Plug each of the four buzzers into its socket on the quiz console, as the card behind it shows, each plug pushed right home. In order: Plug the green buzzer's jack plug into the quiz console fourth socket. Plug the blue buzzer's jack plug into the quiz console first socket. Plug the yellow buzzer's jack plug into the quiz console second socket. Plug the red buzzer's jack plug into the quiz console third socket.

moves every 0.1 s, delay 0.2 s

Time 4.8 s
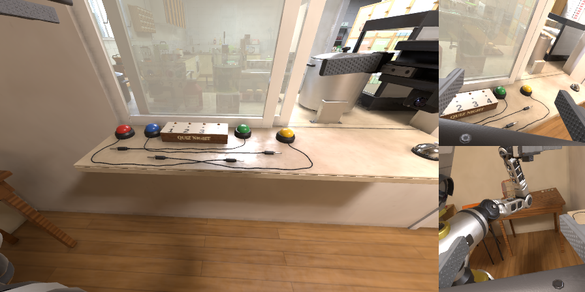C536 R534507292401507490490501599110e596566264 L441489324565512575576491436110e383551287 E520535

hold
B500500504
B500500516
B500500531
R499500500 B500500546
L498500499 B500500558
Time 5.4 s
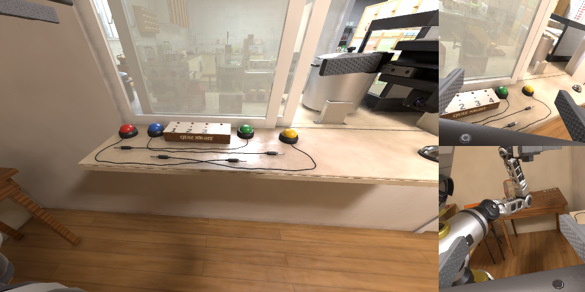C536 R534507292401507490490501599110e596566264 L441489324565512575576491436110e383551287 E520535

R499500500 B500500567
B500500571
B500500572
B500500569
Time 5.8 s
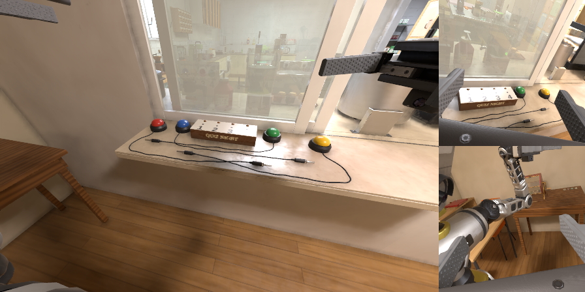C536 R534507292401507490490501599110e596566264 L441489323565512575576491436110e384551287 E520535

B500500563
B500500552
B500500540
L501500501 B500500525
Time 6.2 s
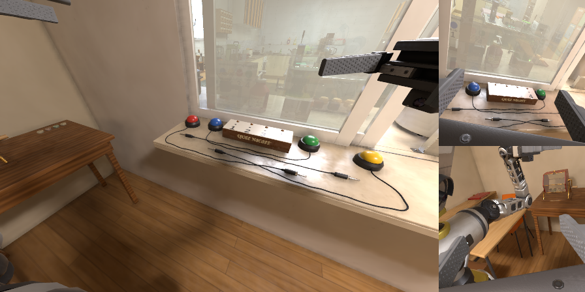C536 R534507292401507490490501599110e596566264 L441489323565512575576491436110e384551287 E520535

R501500500 B501500510
L502500501 B508500502
B520500501
B534500504
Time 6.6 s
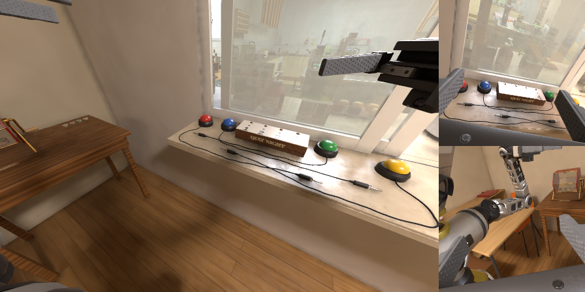C536 R534506292401507490490500599110e596566265 L441489324565512575576491436110e384551287 E520535

B546500506
B556500507
B561501508
B563501508
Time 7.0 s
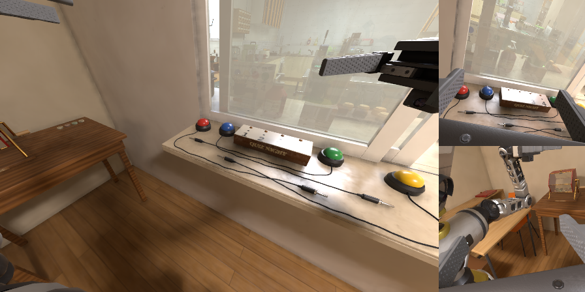C536 R534507292401507490490500600110e596566264 L442489324565512575576491436110e384551287 E520535

R500500500 B562501508
B558500507
B550500506
B540500505
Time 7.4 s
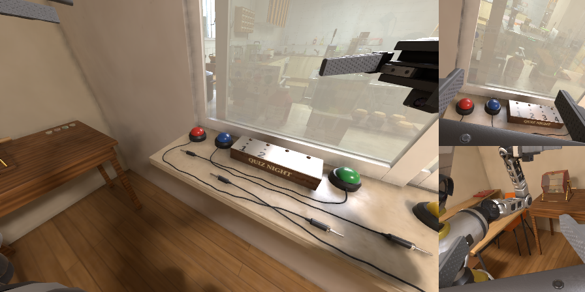C536 R534507292401507490490501599110e596566264 L442489324565512575576491436110e383551286 E520535

B528500504
B514500502
hold
hold
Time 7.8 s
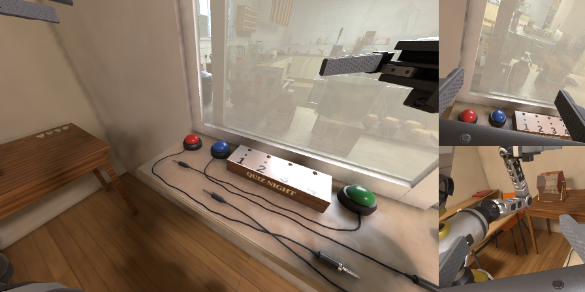C536 R534507292401507490490501599110e596566263 L442489324565513575576491436110e383551286 E520535

hold
hold
hold
hold
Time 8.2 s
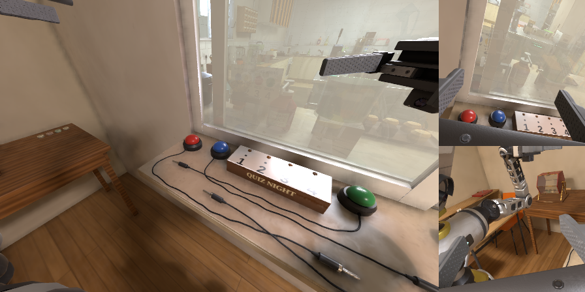C536 R534507292401507490490501599110e596566264 L441489324565512575576491436110e383551287 E520535

E497501
E479504
E450510
E424515
E416517
